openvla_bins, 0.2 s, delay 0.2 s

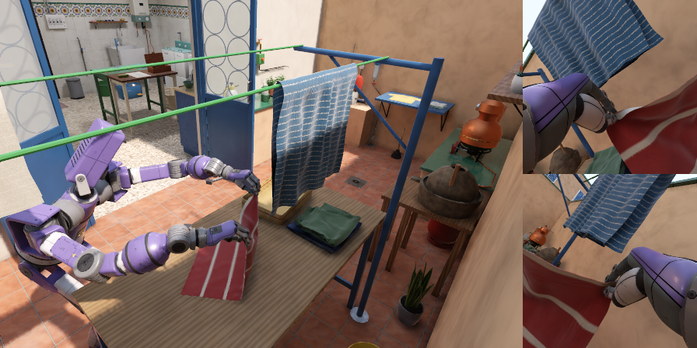R -58 226 1037, 68 53 51, 69 -69 -21, 0, tips 17 49 121, 23 56 125, 4 53 124, -12 51 122. L -28 81 1292, 63 77 8, -64 46 61, 0, tips 18 -48 121, 22 -58 126, 5 -51 123, -13 -50 121. Base. Camera 995, 4 -87 -50

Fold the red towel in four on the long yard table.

134 138 133 127 127 130 0 128 128 128 128 128 128 128 128 128 128 128 128 134 137 133 128 128 129 0 128 128 128 128 128 128 128 128 128 128 128 128 128 128 128
